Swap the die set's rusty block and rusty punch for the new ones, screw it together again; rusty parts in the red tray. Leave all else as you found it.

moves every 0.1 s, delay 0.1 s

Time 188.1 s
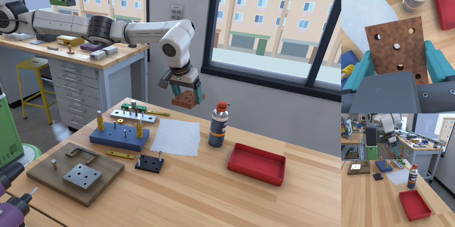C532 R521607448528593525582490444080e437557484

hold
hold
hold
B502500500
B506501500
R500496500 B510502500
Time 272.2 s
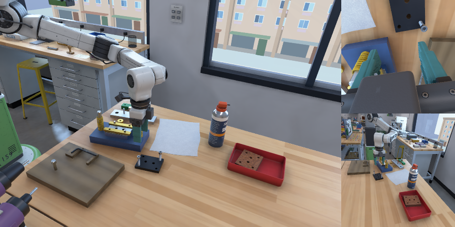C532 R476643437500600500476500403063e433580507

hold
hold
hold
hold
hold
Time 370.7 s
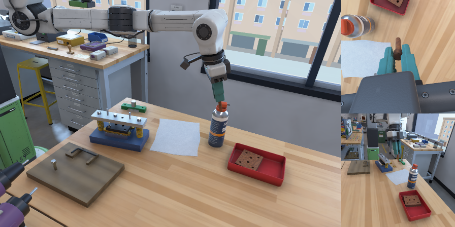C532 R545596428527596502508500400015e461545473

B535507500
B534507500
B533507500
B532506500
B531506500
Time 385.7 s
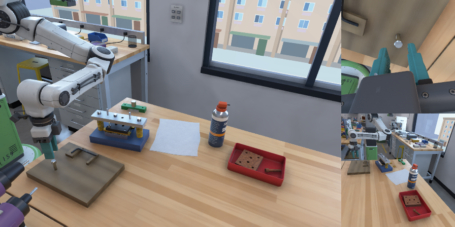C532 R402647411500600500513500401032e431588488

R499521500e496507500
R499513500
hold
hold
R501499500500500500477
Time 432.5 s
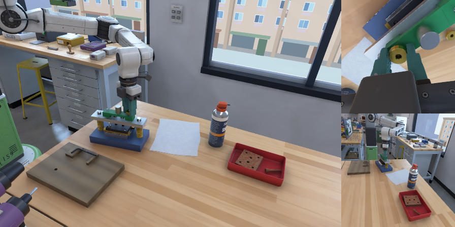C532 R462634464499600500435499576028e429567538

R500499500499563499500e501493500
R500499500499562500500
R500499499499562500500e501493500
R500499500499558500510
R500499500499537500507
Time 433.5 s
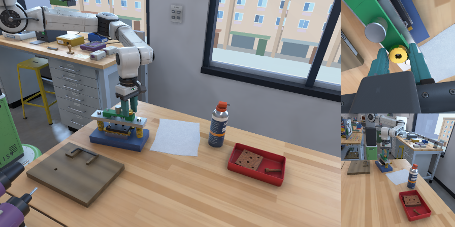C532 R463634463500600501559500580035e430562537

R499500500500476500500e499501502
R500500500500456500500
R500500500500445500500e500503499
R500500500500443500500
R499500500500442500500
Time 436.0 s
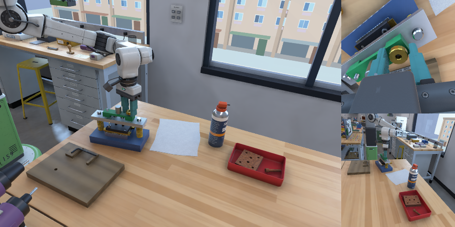C532 R462634464500600500585500447035e425583536

R500500500500446500500e496513496
R500500500500466500500
R500499500500487500500
R500499500500497500500
hold
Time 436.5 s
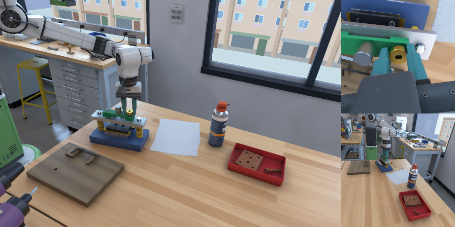C532 R462634464500600500600500506029e423588535

R500499500500500500494
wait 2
R500499500500525500500
R500499499500550500500e505486504
R500499500500562499500
R500499500500562499500e505483504
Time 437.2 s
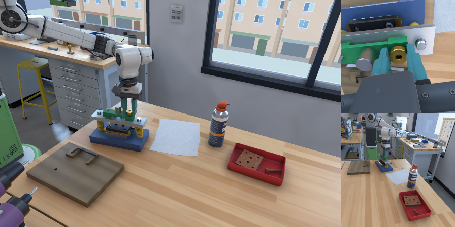C532 R462634464500600500596500473028e424585536

R500499500500562500500
R500499500500562500500e504485503
R500499500499562500500
R500499500499562500500e503488502
R500499500500562500500
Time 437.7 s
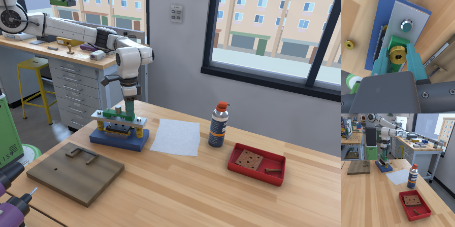C532 R462634464500600500518500402028e426578537

R500499500500563499500e504486501
R500499500499563500500
R500499500499562500500e502489502
R500499500500562500500
R500499500500562500500e502489501
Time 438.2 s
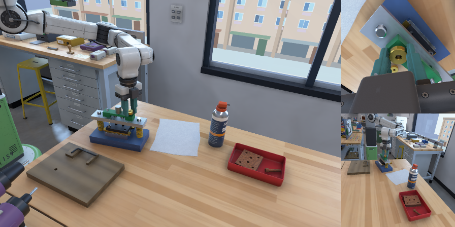C532 R462635464500600500419500441028e427572538

R500499500499562500500
R500499500499562500500e502491500
R500499500500562500500
R500499500500563500500
R500499500500563500500e502492499
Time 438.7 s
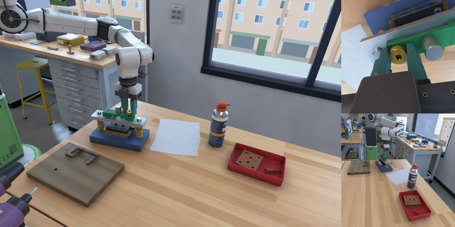C532 R462635463500600500412500547028e428567538

R500499500500562500500
R501499500500562500500e502492499
R501499500500562500500
R501499500499562500500e502491499
R501499500499558500510
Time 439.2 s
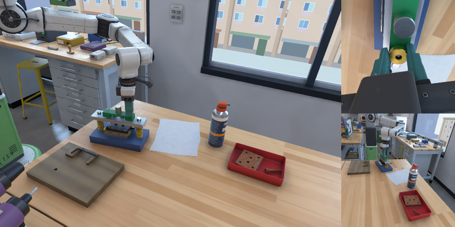C532 R462635463500600500504500600028e429564538

R501499500500538500507
hold
hold
R499500500499496500500
R499500500499477500500
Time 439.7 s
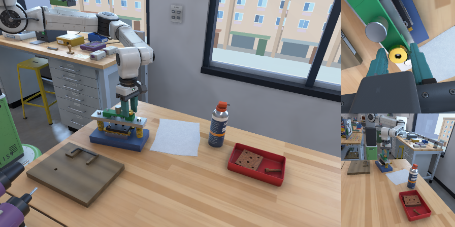C532 R463634463500600501556500583036e430562537

R500500500500456500500e499504501
R500500500501444500500
R500500500501442500500e499503501
R499500500500442500500
R500499500500442500500
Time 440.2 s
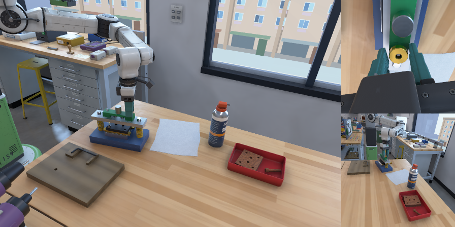C532 R463635463500600500497500600035e429564538

R500500500500442500500e499506500
R500500500501442500500
R499500500501442500500
R499499499500442500500e499507499
R500499500500442500500
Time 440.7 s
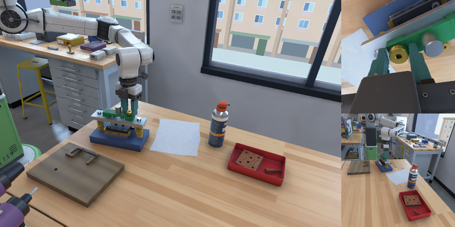C532 R463635464500600500412500547035e428568538

R500500500500442500500e498507500
R500500500500442500500
R500499500500442500500e498508500
R499500500500442500500
R499500500500442500500e498509499
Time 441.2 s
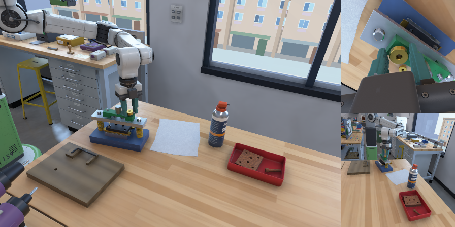C532 R463635463500600500421500439035e427572538

R499500500500442501500
R500500500500442501500e498509498
R500499500500442500500
R500499500501442500500
R500500500501442500500e497512498
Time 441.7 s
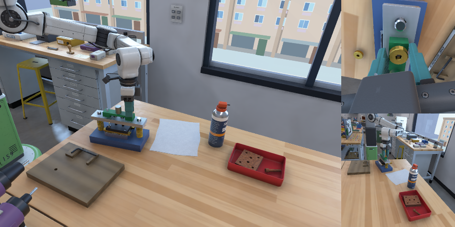C532 R463635463500600500503500400035e426577537

R500500500500442500488
R500499500500442500500e497511498
R500500500500446500500
R500500500500465500500
R499500500500486500500
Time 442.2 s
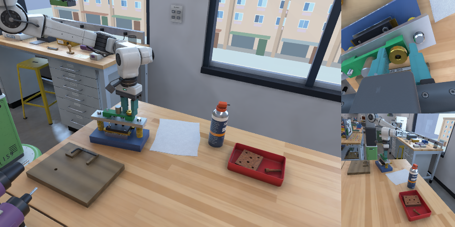C532 R463635464500600500592500460035e424584536

hold
hold
R500499500500501500493
R500499500500501500504
hold
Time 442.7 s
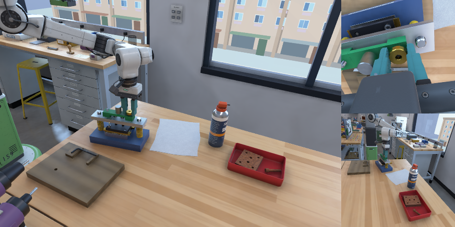C532 R462635464500600500596500471029e424585536

hold
R500499499500523500500e503491501
R500499499500546500500
R500499500500556500500
R500499500500557500500e504487503
R500499500499557500500
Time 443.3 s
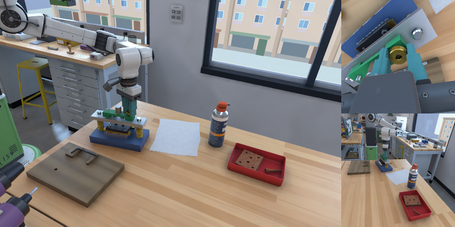C532 R462635464500600500569500428029e425581537

R500499500499557500500e503487503
R500499500499557499500
R500499500500557499500e503487502
R500499499500557500500
R500499500500558500500
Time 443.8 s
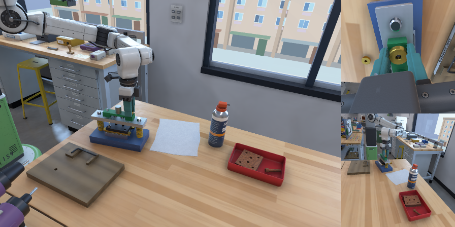C532 R463635464500600500474500404029e427575538

R500499500499558500500e502490501
R500499500499557500500
R500499500499557500500
R500499500500557500500e502491501
R500499500500557500500
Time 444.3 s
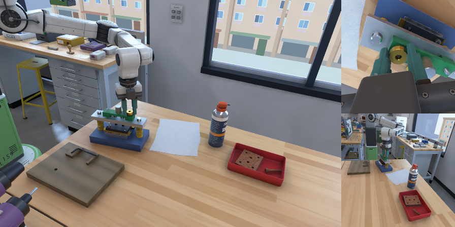C532 R462635463500600500404500473029e428571538

R500499500500557500500e502489501
R500499500500558500500
R500499500500558500500
R500499500500557500500e502492499
R500499500500556500500
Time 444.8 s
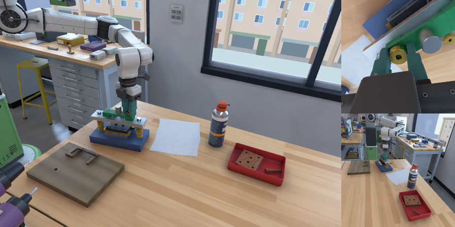C532 R462635463500600500428500569029e429566538

R501499500500551500500
R501499500500544500500
R499500500500490500500e500500500
hold
hold
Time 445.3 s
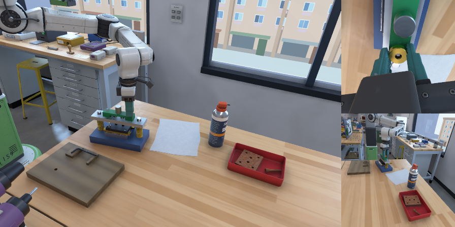C532 R463635464500600500482500598029e429564538

hold
hold
R499500500500500500514
hold
hold
hold
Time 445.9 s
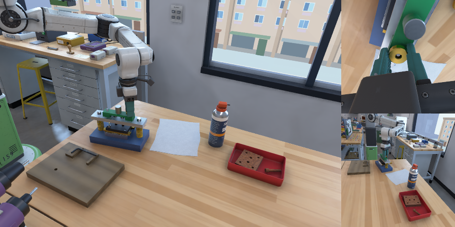C532 R463635464500600500469500595034e429564538

hold
hold
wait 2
R500492500500487500500
R499485500500473500500
R498478503500459500500
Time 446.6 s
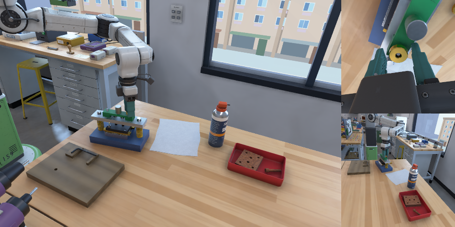C532 R462633463500600500458500591042e429564538

R496477508500450501500e497491508
R490483519500445501500e490492520
R483495530501444500500
R479514536501443500500
R479532537500444500500
